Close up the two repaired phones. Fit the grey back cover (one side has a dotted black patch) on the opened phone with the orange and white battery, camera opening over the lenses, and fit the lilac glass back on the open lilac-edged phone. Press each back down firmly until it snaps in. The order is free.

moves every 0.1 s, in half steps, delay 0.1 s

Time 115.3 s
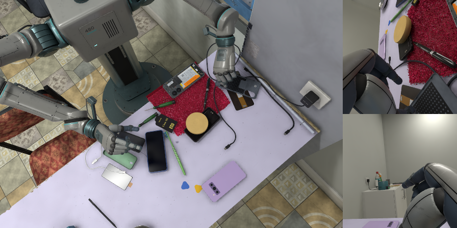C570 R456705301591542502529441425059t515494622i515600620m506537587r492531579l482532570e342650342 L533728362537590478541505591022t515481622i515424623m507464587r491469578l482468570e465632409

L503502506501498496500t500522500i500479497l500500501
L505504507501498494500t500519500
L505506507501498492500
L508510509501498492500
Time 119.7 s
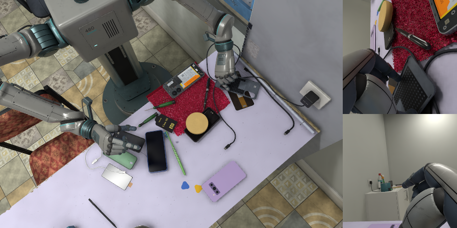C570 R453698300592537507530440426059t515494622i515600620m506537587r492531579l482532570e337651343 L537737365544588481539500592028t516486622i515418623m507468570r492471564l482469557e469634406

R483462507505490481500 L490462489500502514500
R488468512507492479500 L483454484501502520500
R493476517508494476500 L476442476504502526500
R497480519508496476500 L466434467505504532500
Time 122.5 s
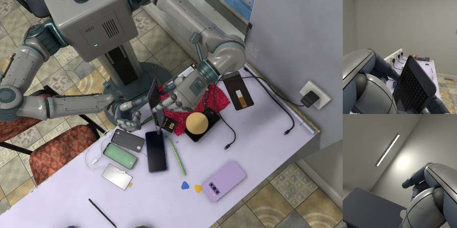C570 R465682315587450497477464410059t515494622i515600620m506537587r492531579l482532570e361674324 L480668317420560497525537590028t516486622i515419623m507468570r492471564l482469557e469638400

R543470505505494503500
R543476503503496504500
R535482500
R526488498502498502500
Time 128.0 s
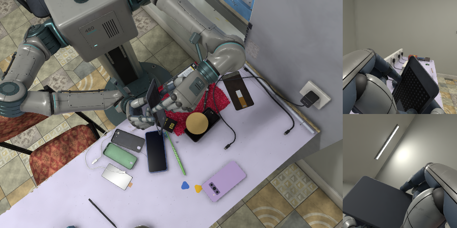C570 R476676315588452500481466408043t515503622i515590622m506533577r492529570l483530562e367670325 L480668317420560497525537590037t515492622i516413622m506466579r492471571l483469562e468638400

Lm500498506r500499503
Lr499499503
Lr499499503l500499502
Lr499499502l500499502
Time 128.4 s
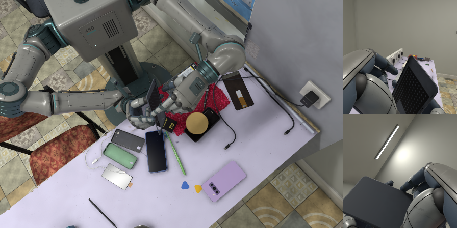C570 R476676315588452500481466408043t515503622i515590622m506533576r492529569l483530561e367670325 L480668317420560497525537590055t515503622i515403620m506463587r492469576l482468569e468638400

hold
Lr500500501
hold
hold
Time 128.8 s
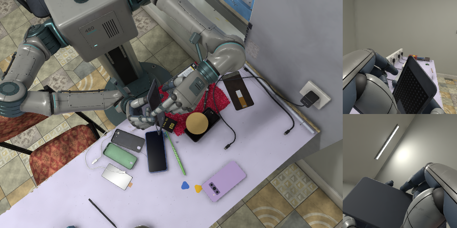C570 R476676315588452500481466408043t515503622i515590622m506533575r492529569l483530561e367670325 L480668317420560497525537590055t515503622i515403620m506463587r491468578l481468571e468638400

hold
hold
hold
hold
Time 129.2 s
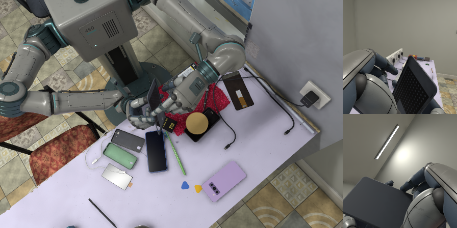C570 R476676315588452500481466408043t515503622i515590622m506533575r492529569l483530561e367670325 L480668317420560497525537590055t515503622i515403620m506463587r491469578l481468571e468638400

hold
L502500500
L506500499
Rt502507500r499501498 L518498497
L530498495
R503500504501500504500 L542494495
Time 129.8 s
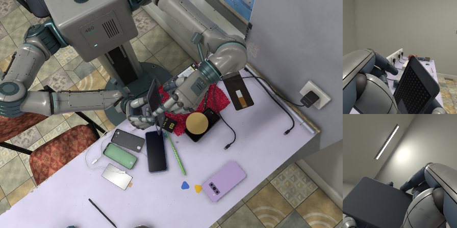C570 R476676315588452500481466408043t516504622i515590622m506533575r492529569l483530561e367670325 L483668317420560497525537589055t515503622i515403620m506463587r491469578l481468571e472639399

R506498509499500508500 L554490497498498498500
R511498516500498514500t499507500 L562480506493494497500
R514500524502498522500 L566468522489492494500
R515500530501498528500 L563456538482488489500
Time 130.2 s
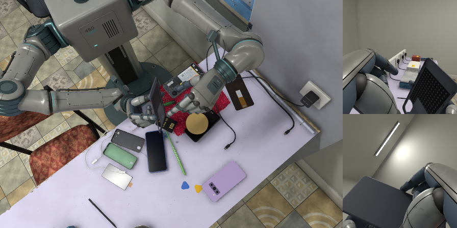C570 R478676317591460500485465407043t516504622i515590622m506533575r492529569l483530561e366667327 L495665317421561494523539589055t515503622i515403620m506463587r491469578l481468571e480641400

R516502534499498533500 L551448551478486487500
R516506536500498536500 L535448555478484487500
R516510534502498536500 L523454553480486487500
R514514534502496536500 L516460548482488489500
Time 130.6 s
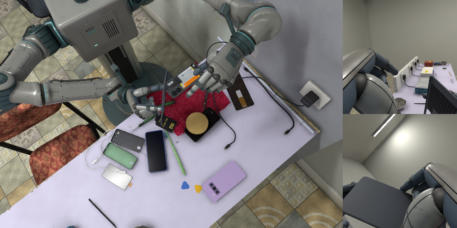C570 R481678324599483501495463407043t515504622i515590622m506533575r492529569l483530561e362659330 L505654327429566475518551584055t515503622i515403620m506463587r491469578l481468571e478633411

R513518532500496536500 L512468539486490490500
R511520531500494538500 L508480525491494493500
R509522529500494538500 L502492510
R507526529502494536500
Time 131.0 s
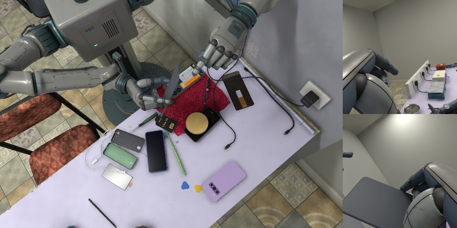C570 R484684333599514506511464407043t515504622i515590622m506533575r492529569l483530561e360652335 L508649334435567465516558580055t515503622i515403620m506463587r491469578l481468571e475630417

R506530527502494536500 L500500498500500500500
R506532527500494536500
R504534526500494536500
R502536524502492536500
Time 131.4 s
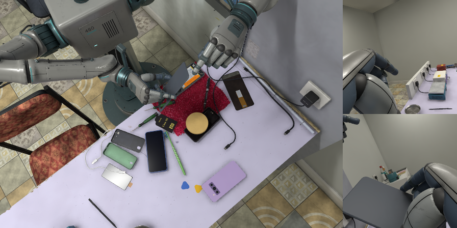C570 R485690338593536510522469408043t515504622i515590622m506533575r492529569l483530561e360645341 L507649334435567465516558580055t515503622i515403620m506463587r491469578l481468571e475630417

R502540524502492536500
R502544522500492536500e515472530
R501548520500490536500e519472531
R499548518500490536500e524470535
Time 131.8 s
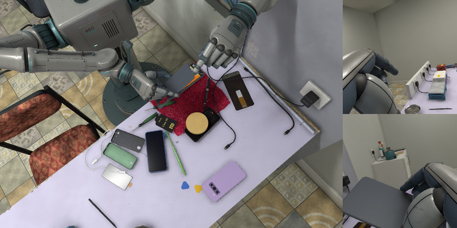C570 R485701344579559516535477409043t515504622i515590622m506533575r492529569l483530561e363639347 L507649334435567465516558580055t515503622i515403620m506463587r491469578l481468571e475630417

R497550517500490535500e531468540
R497556517500488535500
R498560514500486535500
R498562512500484535500
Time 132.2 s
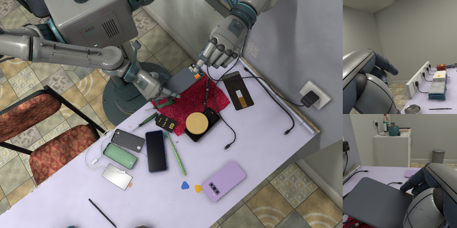C570 R484713348559577522548488413043t515504622i515590622m506533575r492529569l483530561e372633356 L507648334435567465516558580055t515503622i515403620m506463587r491469578l481468571e475630417

R499560508501484532500
R499556504500486526500
R500544502499488518500
R500530500500492512500
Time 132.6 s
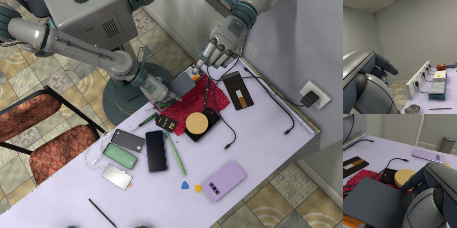C570 R483726350538588528560500420043t515504622i515590622m506533575r492529569l483530561e383630365 L508649334435567465516558580055t515503622i515403620m506463587r491469578l481468571e475630417

R500514498
hold
hold
hold
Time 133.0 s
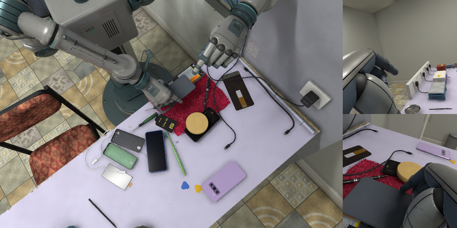C570 R483728349535589529561501421043t515504622i515590622m506533575r492529569l483530561e385630367 L507649334435567465516558580055t515503622i515403620m506463587r491469578l481468571e475630417

hold
hold
hold
hold
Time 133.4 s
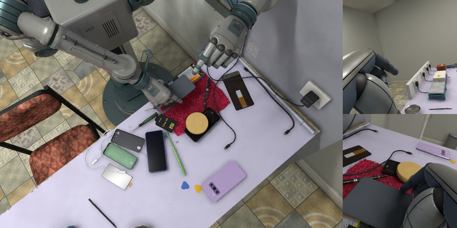C570 R483728349535589529561501421043t515504622i515590622m506533575r492529569l483530561e385630367 L507649334435567465516558580055t515503622i515403620m506463587r491469578l481468571e475630417

hold
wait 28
R507502519498500502500
R516504536
R524508549500500502500e523502519
